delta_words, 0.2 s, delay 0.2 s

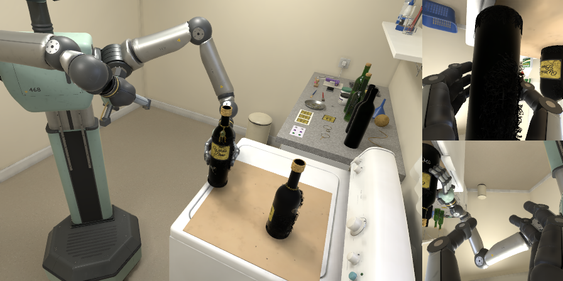R -199 363 738, 20 64 74, -97 0 26, 54, tips 0 -36 145, 23 58 147, 0 36 147, -23 58 147. L 81 596 797, -14 47 -87, 99 1 -15, 67, tips 0 45 145, 23 -39 147, 0 -39 147, -23 -36 147. Camera 731, 5 54 84, 100 -8 0

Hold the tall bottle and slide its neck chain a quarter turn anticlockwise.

R right 0 open 1t500500500i500500500m500500500r500500500 L right 59 down 3 near 9 ccw 9 tipright 1 close 15t500483498i500511498m500512498r500507499
